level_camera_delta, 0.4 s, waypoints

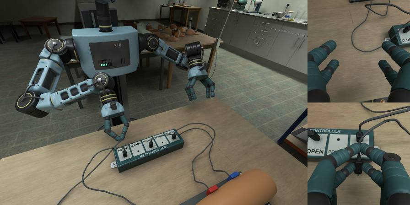R -115 453 355, 31 70 -64, -90 -1 -45, 0, tips 19 -3 131, 19 7 132, -19 11 130, -19 -13 130. L 229 385 540, 17 71 -68, -97 -1 -25, 72, tips 19 44 131, 19 -44 131, -19 -44 131, -19 44 131. Base. Camera 1345, 2 62 78, 100 -3 0

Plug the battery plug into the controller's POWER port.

R532492504463503482500t500533474i500454455m500456462r500544462 L500500500500500500501i500499499m500500500r500501500 B500500500
